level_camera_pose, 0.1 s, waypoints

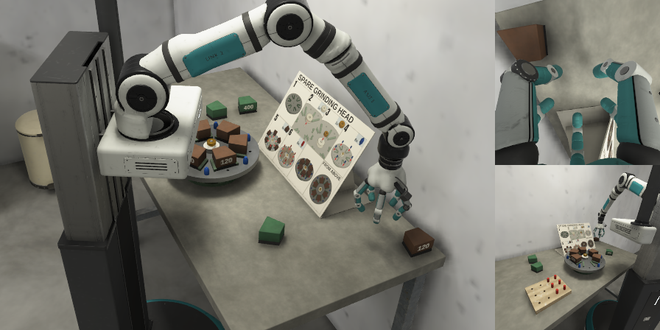R 381 969 1158, -1 100 0, -78 -1 62, 79, tips 0 -48 146, 46 -15 146, 28 39 146, -28 39 147, -46 -15 146. Base. Camera 1082, 1 58 81, 100 -2 0
R595742539499600500422499562079t500500500i500500500m500500500r500500500l500500500 B500500500

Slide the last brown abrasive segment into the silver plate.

R609748535500600500418500557080m499500499l499499500
